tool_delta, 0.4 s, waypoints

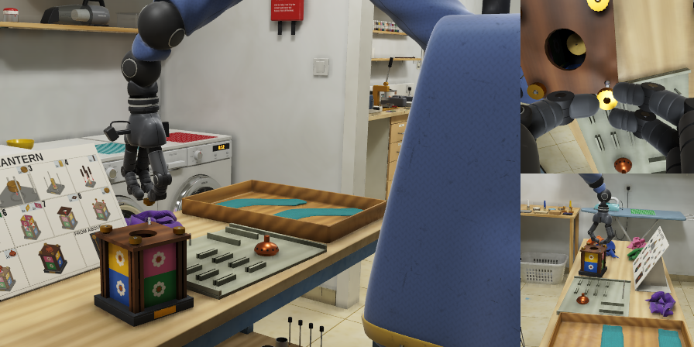R -220 302 1278, 4 100 2, -57 1 82, 11, tips 0 -20 159, 15 14 160, -15 13 161. Camera 506, 0 19 98, 100 -2 0

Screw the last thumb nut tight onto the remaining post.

R499501509499499500489t500505497i500496498m500496498
